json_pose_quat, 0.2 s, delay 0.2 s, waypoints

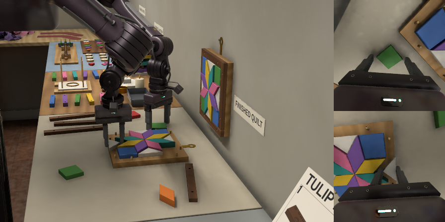R 285 -3 37, 0 0 -100, -100 -1 0, 37. L 466 183 20, 0 0 -100, -78 -62 0, 90. Base. Camera 151 -1359 600, 21 92 -32, 98 -22 1
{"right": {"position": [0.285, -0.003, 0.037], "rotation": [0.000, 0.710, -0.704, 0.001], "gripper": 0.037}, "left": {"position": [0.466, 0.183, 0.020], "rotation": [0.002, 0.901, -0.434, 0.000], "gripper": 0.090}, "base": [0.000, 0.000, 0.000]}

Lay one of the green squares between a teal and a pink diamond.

{"right": {"position": [0.285, -0.002, 0.034], "rotation": [-0.002, 0.713, -0.702, -0.001], "gripper": 0.044}, "left": {"position": [0.466, 0.183, 0.017], "rotation": [0.000, 0.903, -0.430, -0.001], "gripper": 0.074}}
